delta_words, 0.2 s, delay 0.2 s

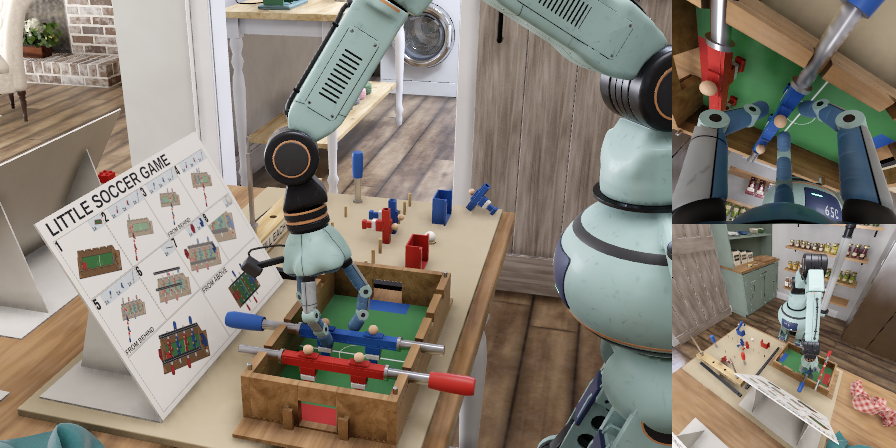R -13 578 999, 20 97 -15, 37 7 93, 40, tips 0 -28 147, 24 14 146, -25 14 146. Base. Camera 661, -1 39 92, 100 2 0

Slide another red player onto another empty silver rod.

R right 8 up 44 away 25 tipaway 1 ccw 8 tipleft 5 close 11t500505498i493496498m506496498 B500500500
